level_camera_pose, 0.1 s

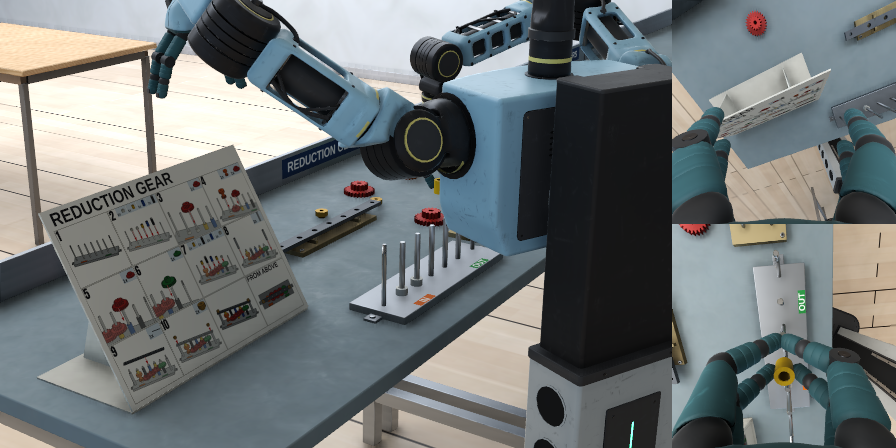R 190 549 1776, 11 98 15, 78 0 -62, 0, tips 19 -8 128, 19 4 127, -19 15 130, -19 -15 130. L -218 345 1625, 0 100 0, 86 0 51, 112, tips 19 66 131, 19 -66 131, -19 -66 131, -19 66 131. Base. Camera 733, 0 34 94, 100 0 0
R548637694511598515578500438000t500500500i500500500m500500500r500500500 L446586656500600500586500551112t500500500i500500500m500500500r500500500 B500500500

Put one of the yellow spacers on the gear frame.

R544644689510598514581500441000t500501500i500498500m500488495r500512495
